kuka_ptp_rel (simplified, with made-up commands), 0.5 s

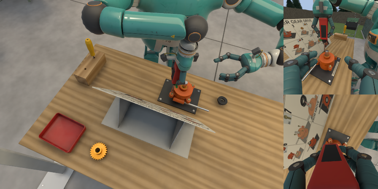R joints 113 49 -72 102 105 -92 -101, 441 -48 200, -2 2 -100, -100 0 2, 35, tips 0 -26 145, 12 27 147, -12 26 146. L joints 38 77 -18 116 -38 55 -159, 401 144 203, -1 -95 -31, -100 1 0, 70, tips 0 44 145, 12 -42 146, -12 -43 147. Torso joints 443. Base. Camera 821 -228 727, -50 5 -87, 4 100 3

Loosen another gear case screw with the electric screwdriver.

R: PTP_REL {A1 -1.27, A2 -0.34, A3 -0.53, A4 0.38, A5 -1.40, A6 1.00, A7 0.12}
R: GRIP(20.6)
L: PTP_REL {A1 0.35, A2 -0.08, A3 -0.10, A4 -0.22, A5 -0.03, A6 0.13, A7 0.12}
L: GRIP(70.1)
